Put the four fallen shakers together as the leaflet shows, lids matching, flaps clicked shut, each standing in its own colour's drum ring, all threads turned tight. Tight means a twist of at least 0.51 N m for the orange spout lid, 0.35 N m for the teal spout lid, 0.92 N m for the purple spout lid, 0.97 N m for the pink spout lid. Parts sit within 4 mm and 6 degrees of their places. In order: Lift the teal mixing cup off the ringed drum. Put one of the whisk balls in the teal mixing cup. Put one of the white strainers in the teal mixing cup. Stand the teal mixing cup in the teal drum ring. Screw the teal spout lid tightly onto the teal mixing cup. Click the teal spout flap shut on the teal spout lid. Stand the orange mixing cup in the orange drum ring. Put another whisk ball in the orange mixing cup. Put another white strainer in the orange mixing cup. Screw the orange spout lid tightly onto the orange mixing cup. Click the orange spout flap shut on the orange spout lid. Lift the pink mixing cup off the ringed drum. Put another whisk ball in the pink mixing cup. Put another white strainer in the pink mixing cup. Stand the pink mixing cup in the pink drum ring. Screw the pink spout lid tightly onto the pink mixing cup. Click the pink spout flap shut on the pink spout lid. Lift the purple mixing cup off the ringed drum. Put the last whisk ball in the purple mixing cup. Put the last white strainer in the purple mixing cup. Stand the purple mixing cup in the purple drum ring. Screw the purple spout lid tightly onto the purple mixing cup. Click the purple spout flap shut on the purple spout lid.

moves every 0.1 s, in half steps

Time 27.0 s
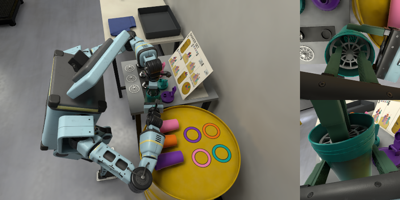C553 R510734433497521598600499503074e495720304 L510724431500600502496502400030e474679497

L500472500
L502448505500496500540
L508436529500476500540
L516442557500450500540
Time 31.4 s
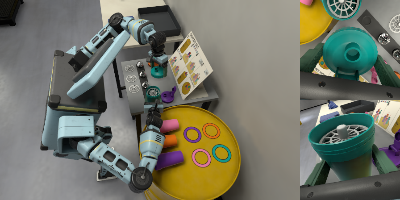C553 R510734433497521598600499503074e495720303 L517704452508599491427512567095e458660510

L474498403493414496500
L475512405495414496500
L475526410497414496500
L480544432497420496500
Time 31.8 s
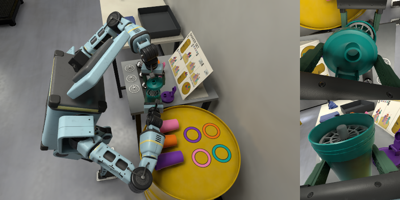C553 R510734433497521598600499503074e495720304 L512708432516599497402516510095e459651498

L487560458497430496500
L495546482497456496500
L500518496498482499500
hold
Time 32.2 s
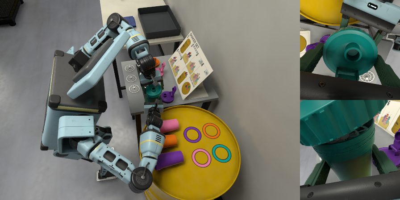C553 R510734433497521598600499503074e495720304 L511715428518598501403517483095e460649491

L499498502500500500500
hold
L494502508
L488508516
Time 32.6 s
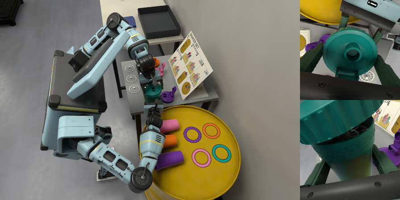C553 R510734433497521598600499503074e495720303 L510715429518598501403518483095e459649492

L488510514
L496512507
L505508503
L511504501
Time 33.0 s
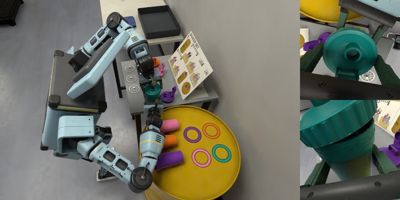C553 R510734433497521598600499503074e495720303 L510717431518598501403518483095e459649494

L509504500499500506500
L506508501499500511500
L504510500500500513500
L504510500499500515500
